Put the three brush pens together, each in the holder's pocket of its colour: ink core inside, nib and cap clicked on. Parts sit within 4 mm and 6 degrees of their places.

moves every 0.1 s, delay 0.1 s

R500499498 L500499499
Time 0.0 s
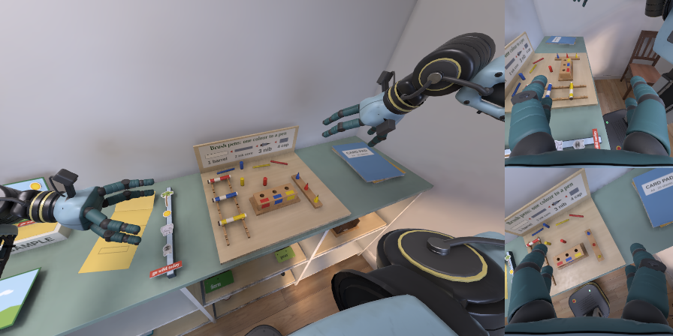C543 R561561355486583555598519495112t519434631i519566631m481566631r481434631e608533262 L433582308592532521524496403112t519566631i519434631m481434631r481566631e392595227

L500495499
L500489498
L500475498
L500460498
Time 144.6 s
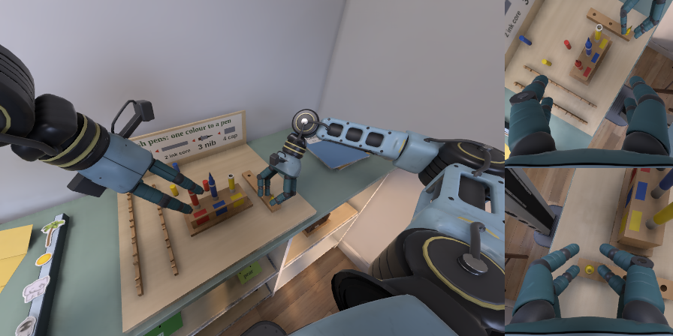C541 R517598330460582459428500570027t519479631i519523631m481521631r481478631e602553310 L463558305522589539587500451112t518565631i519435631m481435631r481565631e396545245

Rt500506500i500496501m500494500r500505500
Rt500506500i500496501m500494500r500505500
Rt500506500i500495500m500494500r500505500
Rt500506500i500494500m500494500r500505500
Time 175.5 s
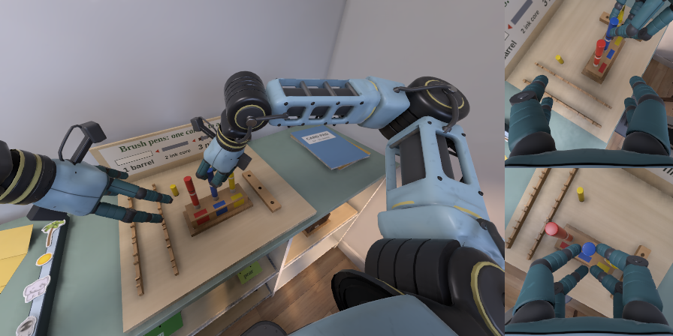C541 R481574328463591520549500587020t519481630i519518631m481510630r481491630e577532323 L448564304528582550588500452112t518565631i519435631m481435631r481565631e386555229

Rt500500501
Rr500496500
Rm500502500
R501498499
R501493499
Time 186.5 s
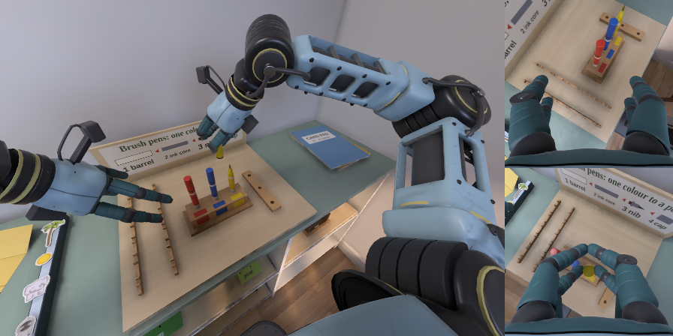C541 R481553337449581528549500587000t519492630i519505631m481515631r481485631e582531320 L448563304528582550588500452112t518565631i519435631m481435631r481565631e386555229

R520517498t500501499e520513492
R508513500e510506496
R502508500500500500500
Ri500497498
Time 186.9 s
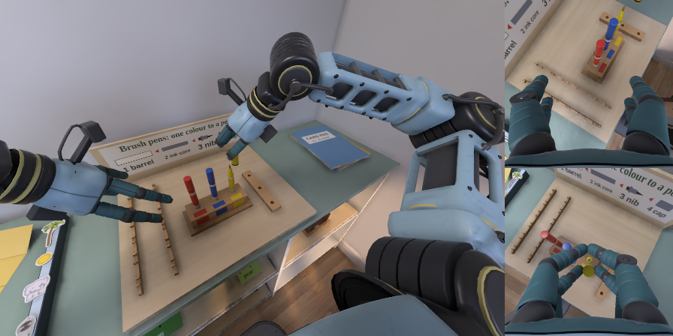C542 R488558334449582528548500588000t519492630i519505631m481515631r481485631e589536315 L447564301527582550588500452112t518565631i519435631m481435631r481565631e385556225

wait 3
Rt500502500
R500500499
R495500502
R490501506t500502499
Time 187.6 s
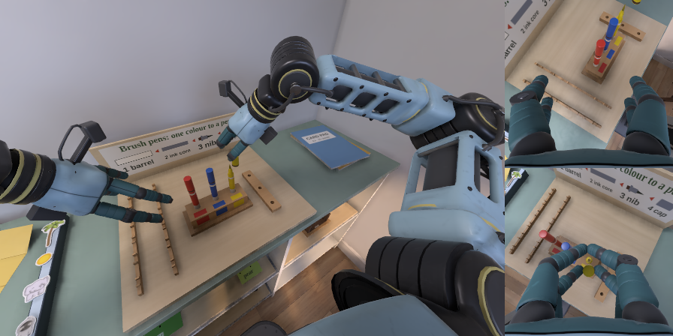C541 R490559336449581528549500587000t519492631i519505630m481515631r481485631e592536317 L448563304528582550588500452112t518565631i519435631m481435631r481565631e386555229

R487501507
R488503507
R492506504
R496510501
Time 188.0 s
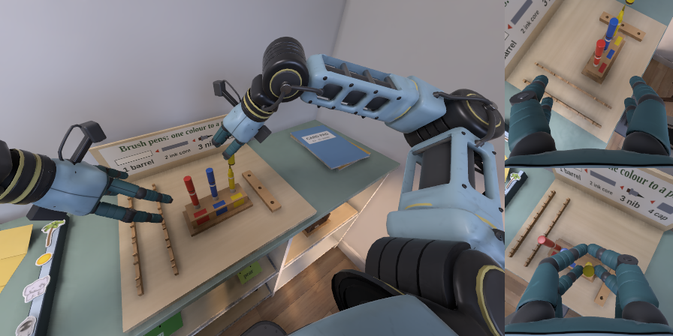C541 R488560338449582528549500587000t519492630i519505630m481515631r481485631e589535318 L448563304528582550588500452112t518565631i519435631m481435631r481565631e386555229

R499516499t500502499i500496498
R500520499
R500521499
R500519499i500496499
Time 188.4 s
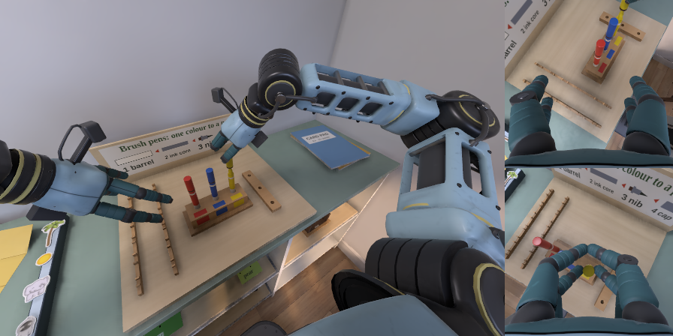C541 R486564339449581528549500587000t519492630i519505630m481515631r481485631e588536319 L448563304528582550588500452112t518565631i519435631m481435631r481565631e386555229

R501513499t500502500
hold
hold
R500500498t500502499
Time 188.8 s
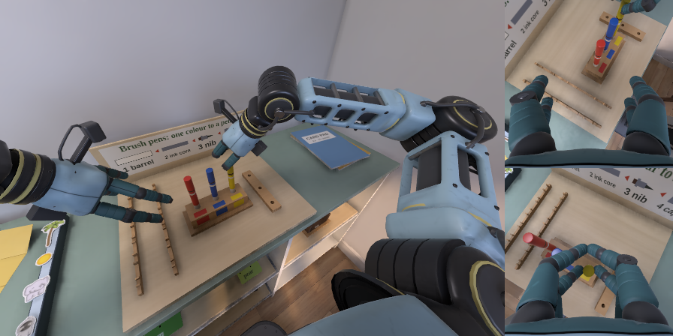C541 R486569339449581528549500587000t519492630i519505631m481515631r481485631e589538319 L448563304528582550588500452112t518565631i519435631m481435631r481565631e386555229

hold
hold
hold
hold
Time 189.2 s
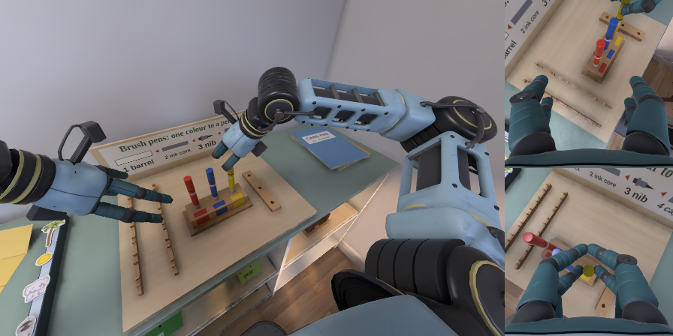C541 R486569339449581528549500587000t519492630i519505631m481515631r481485631e589538319 L448563304528582550588500452112t518565631i519435631m481435631r481565631e386555229

Rt500501499i500498498m500496498
Rt500496500i500504500m500499499r500501499
Rt500490501i500512501m500504500r500497500
Rt500489501i500514501m500505500r500496500
Rm500505500r500496500
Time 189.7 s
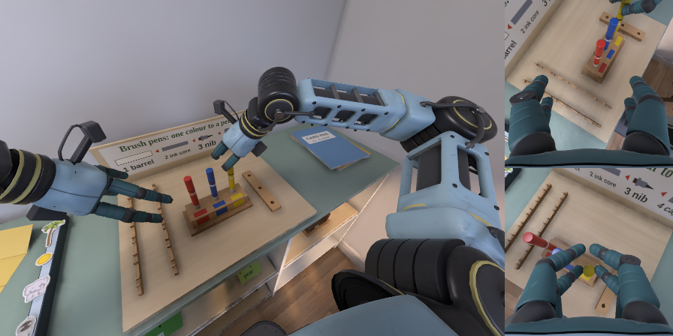C541 R486569339449581528549500587009t519486631i519511631m481517631r481483631e589538319 L448563304528582550588500452112t518565631i519435631m481435631r481565631e386555229

Rm500503500
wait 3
R500499499
R500496499
R500490499
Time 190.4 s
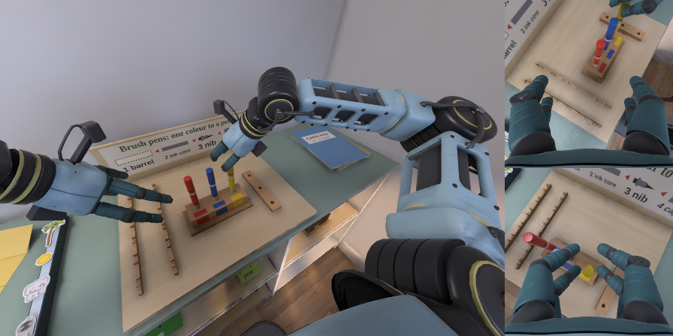C541 R486569339449581528549500587023t519480631i519520631m481520631r481480631e589538319 L448563304528582550588500452112t518565631i519435631m481435631r481565631e386555229

R500486499
R500484499
R500486499
hold
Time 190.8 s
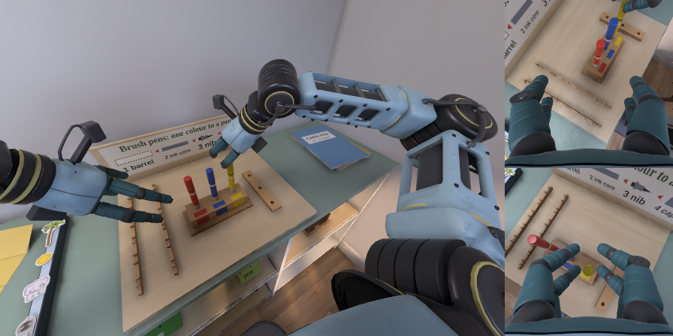C541 R486566339449581528549500587023t519480631i519520631m481520631r481480631e589537319 L448563304528582550588500452112t518565631i519435631m481435631r481565631e386555229

R500495499
hold
hold
hold
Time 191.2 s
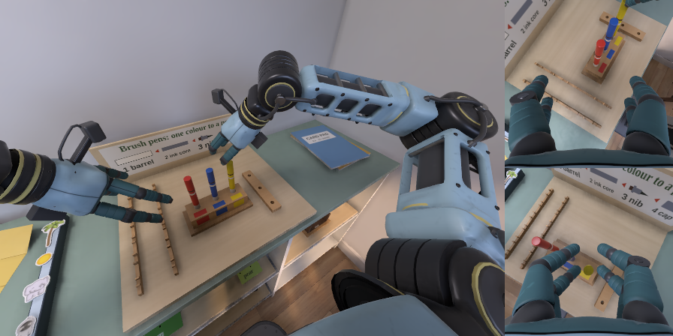C541 R486564339449581528549500587023t519480631i519520631m481520631r481480631e588536319 L448563304528582550588500452112t518565631i519435631m481435631r481565631e386555229

R501499498t500505500i500495500m500495500r500504500
R501499497i500494500
R501500497t500505500m500495500r500505500
R501501497t500505500i500494500m500495500r500505500
Rt500505500i500494500m500495500r500504500
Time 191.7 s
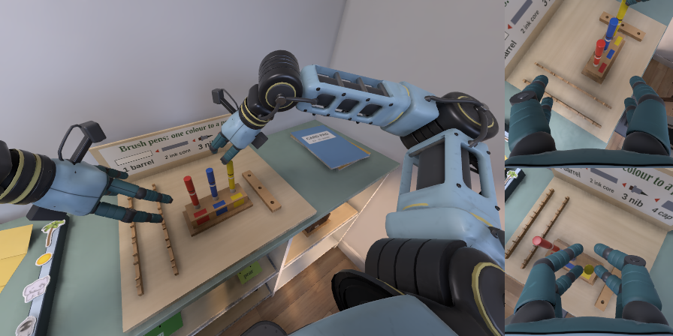C541 R486564339449581528549500587013t519485631i519514631m481516631r481484631e588536319 L448563304528582550588500452112t518565631i519435631m481435631r481565631e386555229

R501502499t500505500i500494500m500495500r500504500
R500505499t500505500i500494500m500495500r500505500
R500508499t500505500i500494500m500495500
R499510499t500505500m500495500r500505500
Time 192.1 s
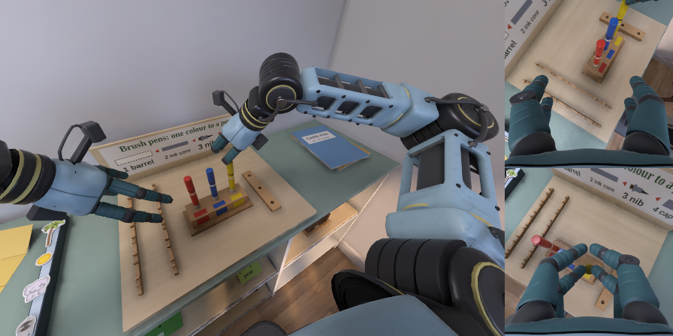C541 R486565339449581528549500587000t519491631i519508631m481510631r481489631e589537319 L448563304528582550588500452112t518565631i519435631m481435631r481565631e386555229

R499510500m500495500r500505500
R500511500r500505500e500500500
R500512501m500501500r500506500
R499512501t500505498i500492497m500495498r500506498
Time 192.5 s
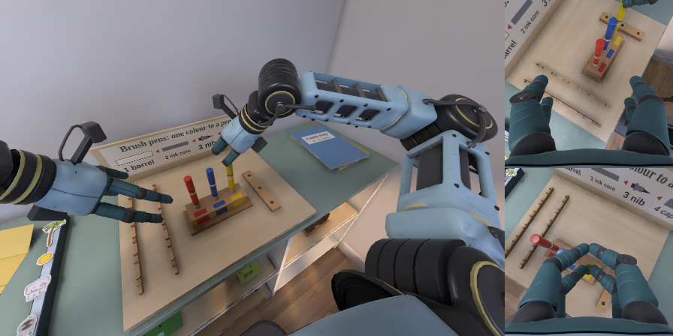C542 R484566336449581528548500588000t519494632i519507632m481507631r481490632e587538318 L447564301527582550588500452112t518565631i519435631m481435631r481565631e385556226

R499511501i500492496r500506497
R500506501
R501501501
R501496501
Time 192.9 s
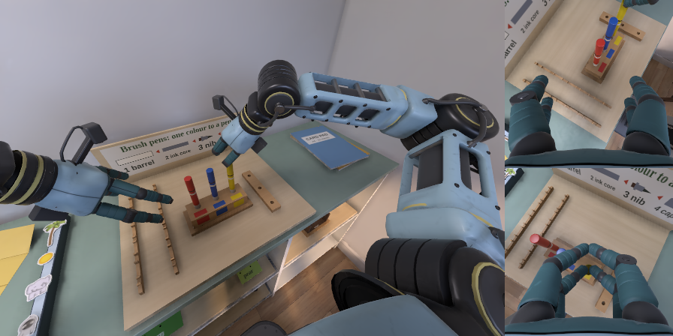C542 R484567337449581528548500588000t519494632i519506632m481508630r481491631e587537318 L446564302527582550588500452112t518565631i519435631m481435631r481565631e385556226

R501493500
R501493499t500504498i500493497
hold
Ri500494497r500505498
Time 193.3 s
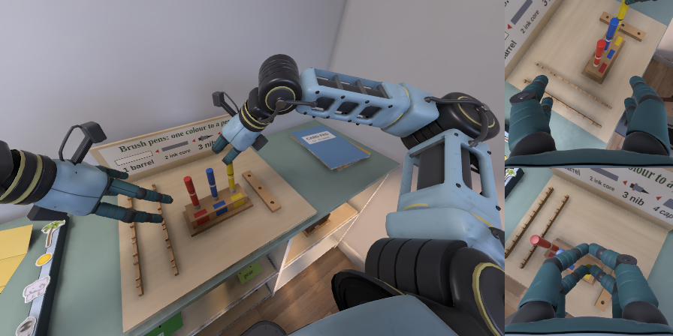C541 R486565339449582528549500587000t519494632i519506632m481508631r481491631e589536318 L448564304528582550588500452112t518565631i519435631m481435631r481565631e386555229

R500498498t500503498
hold
Ri500494497
R500498499t500502498i500495497m500495498
R502492498t500493501i500506500m500505500r500496500
R505484500t500475502i500525502m500522502r500479502
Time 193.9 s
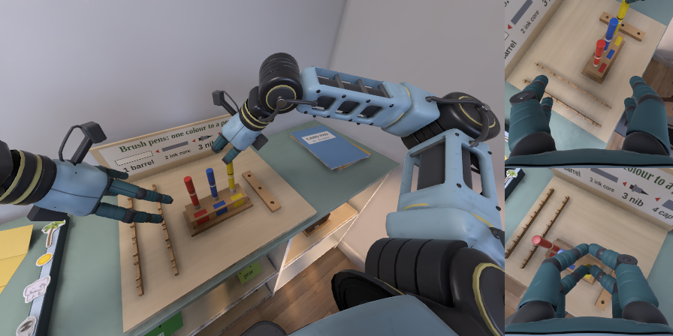C541 R486564339449581528549500587000t519494631i519506631m481508631r481491631e589536319 L448564304528582550588500452112t518565631i519435631m481435631r481565631e386555229

R516479509t500464500i500537500m500534500r500467500
R528479522t500470499i500533500m500531500r500470500
R541488537i500520498m500519498
R550498548
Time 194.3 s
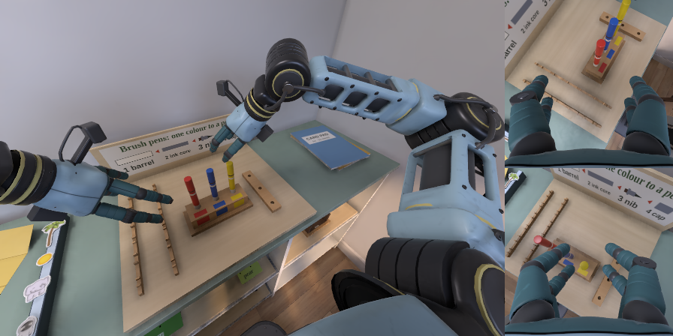C541 R489560340449581528549500587048t519466633i519531633m481530633r481470633e591537317 L448564304528582550588500452112t518565631i519435631m481435631r481565631e387556229

R554508553t500499500i500503499
R553513553
R547514546m500501500
R539512539t500501500i500499500
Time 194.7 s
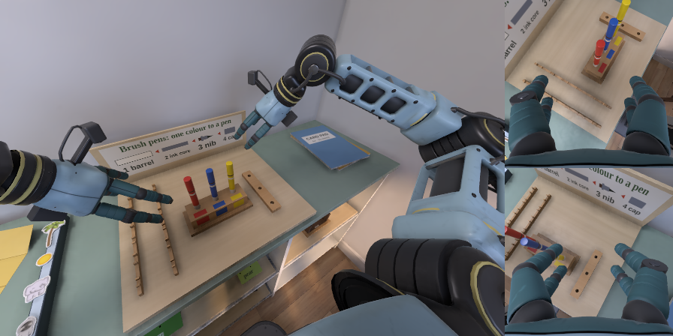C541 R505560357449581527548501588071t519456631i519544631m481542631r481457631e599543312 L448564304528582550588500452112t518565631i519435631m481435631r481565631e386556229

R529510528
R520507519
R512504510
R506501505
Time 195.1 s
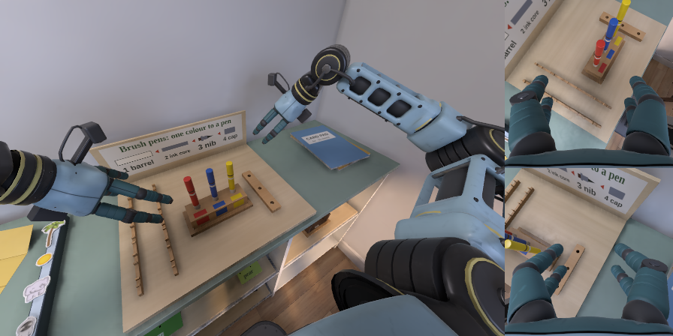C541 R516563367449581528548501588070t519457631i519543631m481543631r481457631e602546310 L448564304528582550588500452112t518565631i519435631m481435631r481565631e386556229

hold
hold
hold
hold
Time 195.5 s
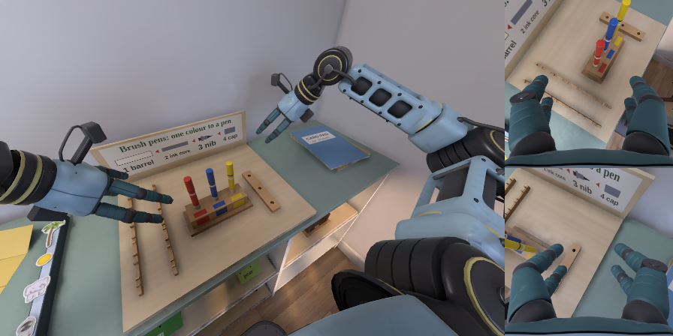C541 R518564369449581528549500587070t519457631i519543631m481543631r481457631e602547309 L448564304528582550588500452112t518565631i519435631m481435631r481565631e386556229

hold
R499499498
hold
R499499498
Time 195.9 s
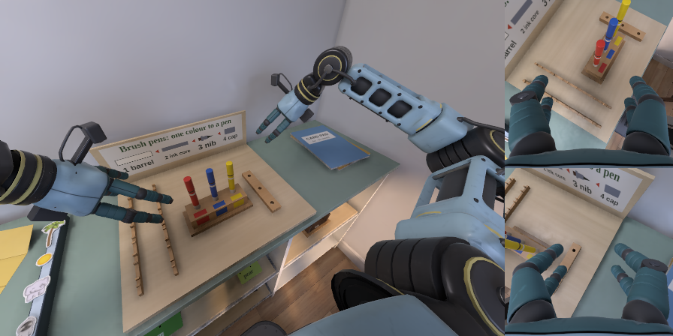C541 R518564369449581528549500587070t519457631i519543631m481543631r481457631e602547309 L448564304528582550588500452112t518565631i519435631m481435631r481565631e386556229

R499499498
hold
